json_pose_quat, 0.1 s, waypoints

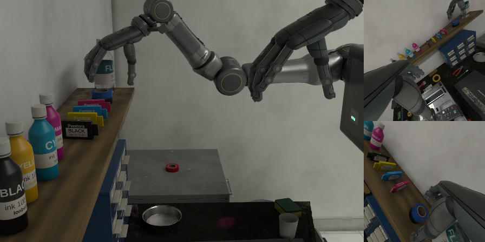R 876 -24 555, 20 1 -98, 88 43 19, 100, tips 18 -4 148, 25 115 149, 5 114 149, -15 115 145, -33 114 127. L 449 408 624, 0 0 -100, -100 0 0, 114, tips 18 13 147, 25 -124 148, 5 -124 149, -15 -125 145, -33 -123 122. Camera 635 1172 811, 3 -95 -31, -100 -3 0
{"right": {"position": [0.876, -0.024, 0.555], "rotation": [0.083, 0.529, 0.842, 0.059], "gripper": 0.100, "thumb": [0.018, -0.004, 0.148], "index": [0.025, 0.115, 0.149], "middle": [0.005, 0.114, 0.149], "ring": [-0.015, 0.115, 0.145], "little": [-0.033, 0.114, 0.127]}, "left": {"position": [0.449, 0.408, 0.624], "rotation": [0.001, 0.707, -0.707, -0.001], "gripper": 0.114, "thumb": [0.018, 0.013, 0.147], "index": [0.025, -0.124, 0.148], "middle": [0.005, -0.124, 0.149], "ring": [-0.015, -0.125, 0.145], "little": [-0.033, -0.123, 0.122]}}

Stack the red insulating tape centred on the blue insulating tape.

{"right": {"position": [0.849, -0.031, 0.555], "rotation": [0.101, 0.506, 0.854, 0.062], "thumb": [0.018, -0.003, 0.148], "index": [0.025, 0.114, 0.149], "middle": [0.005, 0.115, 0.149], "little": [-0.033, 0.116, 0.126]}, "left": {"position": [0.449, 0.409, 0.624], "rotation": [0.000, 0.707, -0.707, -0.001]}}
